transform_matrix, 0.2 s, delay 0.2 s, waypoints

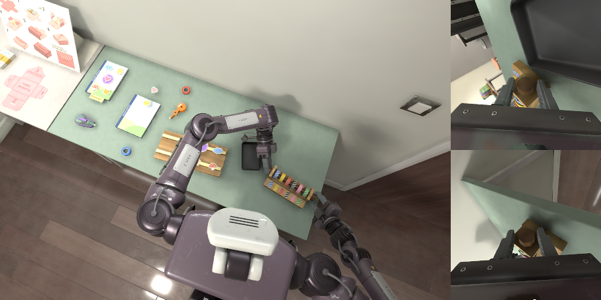R 355 -277 45, 67 41 -62, -72 17 -67, 39. L 414 -55 45, -69 -41 -60, 70 -17 -69, 40. Base. Camera 81 33 1151, 30 10 -95, 33 -94 1
right matrix: 0.172 -0.723 0.669 0.355 -0.894 0.171 0.415 -0.277 -0.414 -0.669 -0.617 0.045; gripper: 0.039
left matrix: -0.183 0.704 -0.687 0.414 0.895 -0.169 -0.412 -0.055 -0.406 -0.690 -0.599 0.045; gripper: 0.040
base: 0.000 0.000 0.000

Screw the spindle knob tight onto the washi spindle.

right matrix: 0.199 -0.678 0.707 0.354 -0.898 0.164 0.409 -0.276 -0.393 -0.716 -0.576 0.046
left matrix: -0.198 0.675 -0.711 0.413 0.900 -0.162 -0.404 -0.055 -0.388 -0.720 -0.575 0.045
